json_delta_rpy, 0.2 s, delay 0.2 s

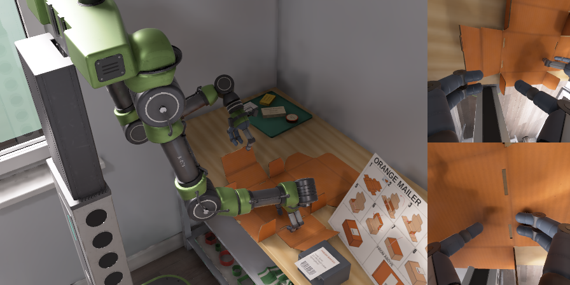R 489 -222 7, 1 10 -99, -3 -99 -10, 50, tips 0 -33 129, 12 34 131, -12 35 131. L 488 40 168, 0 -20 -98, 1 -98 20, 48, tips 0 33 130, 12 -32 131, -12 -32 131. Base. Camera -287 -1187 1296, 37 70 -60, 86 -51 -6

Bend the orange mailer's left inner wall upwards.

{"right": {"position": {"x": -1.1, "y": 10.4, "z": -0.5}, "grip": 0.38, "index": {"index_x": 0.0, "index_y": -1.1, "index_z": -1.0}, "middle": {"middle_x": 0.0, "middle_y": -1.3, "middle_z": -1.0}}, "left": {"position": {"x": 0.3, "y": 2.9, "z": -0.2}}}
